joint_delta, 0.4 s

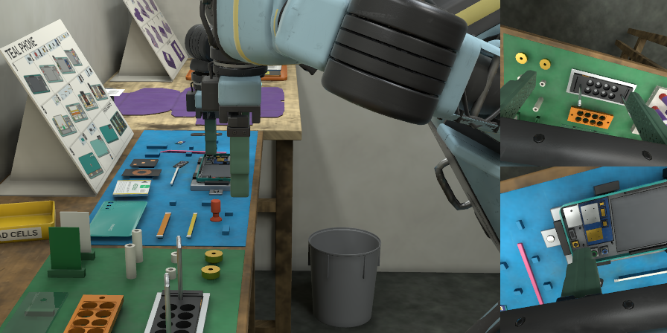R joints 125 66 -102 106 -89 83 -141, 486 -371 37, -1 1 -100, -1 100 1, 0. L joints 148 57 -100 126 110 -92 71, 396 238 182, 1 -1 -100, -4 100 -1, 110. Torso joints 366. Base. Camera 346 1180 477, 4 -95 -29, -100 -4 0

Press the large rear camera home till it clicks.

R507496473495499479499500 L499498499498499500499500 B500500500
